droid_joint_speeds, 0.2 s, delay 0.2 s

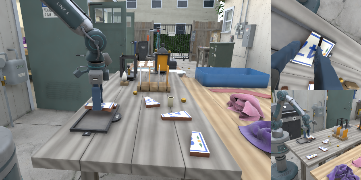R joints -31 16 120 14 42 12, 397 270 51, -5 16 -99, -16 97 17, 48. Torso joints 83. Base. Camera 586 -411 310, -5 96 -29, 100 5 0

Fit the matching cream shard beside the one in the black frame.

[-0.06, 0.19, -0.15, 0.06, 0.09, 0.03, 0.58, 0.000, 0.000, 0.000, 0.00]
